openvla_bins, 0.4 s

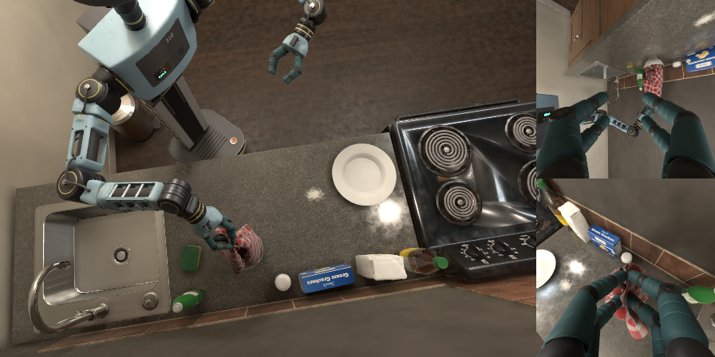R -115 175 855, 51 60 62, -69 71 -12, 0, tips 19 -5 132, 19 11 132, -19 8 132, -19 -9 132. L 41 -358 1014, -50 82 28, 81 56 -17, 44, tips 19 30 131, 19 -30 131, -19 -30 131, -19 30 131. Camera 2153, -1 -21 -98

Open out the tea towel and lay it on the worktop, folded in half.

125 102 65 137 135 135 0 128 128 128 128 128 128 128 128 128 128 128 128 129 138 154 130 48 132 101 128 128 128 128 128 128 128 128 128 128 128 128
